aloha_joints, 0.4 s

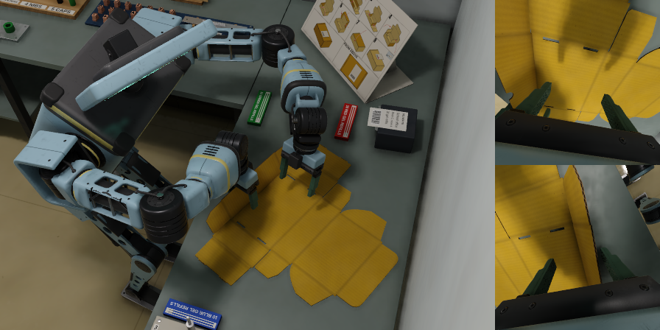R joints 137 13 -107 109 -87 76 23, 438 -15 852, 12 -5 -99, -94 32 -13, 80. L joints 122 26 -88 83 -78 78 -52, 571 65 887, -4 -30 -95, 95 -31 6, 90. Torso joints 339. Base. Camera 890 -834 2229, -28 54 -80, 91 41 -4
[2.131, 0.451, -1.538, 1.454, -1.369, 1.368, -0.910, 0.82, 2.384, 0.231, -1.874, 1.910, -1.522, 1.320, 0.406, 0.73, 0.339, 0.000, 0.000, 0.000]

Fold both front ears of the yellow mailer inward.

[2.258, 0.759, -1.604, 1.906, -1.564, 1.439, -0.741, 0.82, 2.441, 0.386, -1.934, 2.148, -1.597, 1.296, 0.492, 0.73, 0.339, 0.000, 0.000, 0.000]
